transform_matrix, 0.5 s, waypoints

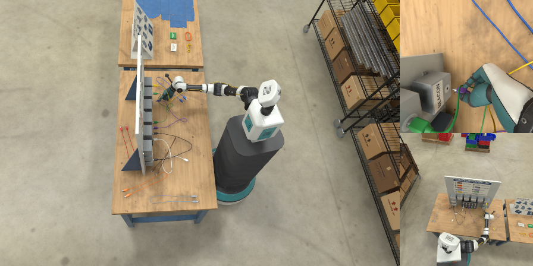R 551 -518 66, 80 48 -36, -9 -49 -86, 2, tips 15 35 125, 15 60 126, 7 44 65, -10 42 58, -22 41 52. Base. Camera 796 712 1968, -22 -41 -88, -96 26 12
matrix: 0.590 -0.095 0.802 0.551 -0.728 -0.493 0.477 -0.518 0.351 -0.865 -0.360 0.066; gripper: 0.002; thumb: 0.015 0.035 0.125; index: 0.015 0.060 0.126; middle: 0.007 0.044 0.065; ring: -0.010 0.042 0.058; little: -0.022 0.041 0.052
base: 0.000 0.000 0.000

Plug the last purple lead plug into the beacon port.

matrix: 0.610 -0.116 0.784 0.561 -0.722 -0.487 0.491 -0.519 0.325 -0.866 -0.381 0.069; gripper: 0.000; thumb: 0.017 0.045 0.123; index: 0.017 0.050 0.123; middle: 0.006 0.044 0.065
